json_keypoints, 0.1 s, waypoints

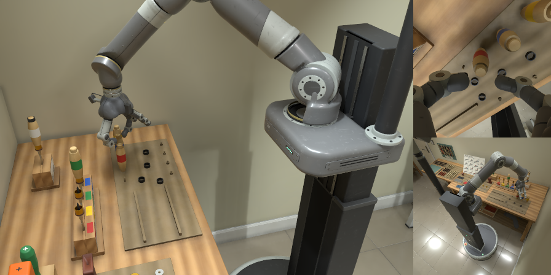R 564 -350 992, -1 0 -100, -73 -69 1, 34, tips 0 -30 157, 30 124 157, 0 28 160, -30 125 157. Base. Camera 631 819 1721, -26 -80 -54, -95 31 1
{"arm": {"points": [565.2, -350.0, 1111.5, 584.0, -331.8, 991.3, 544.6, -369.0, 991.7], "thumb": [0.0, -29.6, 157.3], "index": [30.3, 124.1, 157.3], "middle": [0.0, 27.9, 160.0], "ring": [-30.3, 124.6, 157.0]}, "base": [0.0, 0.0, 0.000]}

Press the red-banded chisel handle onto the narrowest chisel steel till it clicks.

{"arm": {"points": [564.4, -349.2, 1111.8, 583.9, -331.5, 991.7, 545.0, -368.9, 992.0], "thumb": [0.0, -29.9, 157.4], "index": [30.3, 123.8, 157.4], "middle": [0.0, 28.2, 159.8], "ring": [-30.3, 124.2, 157.9]}, "base": [0.1, 0.0, -0.001]}
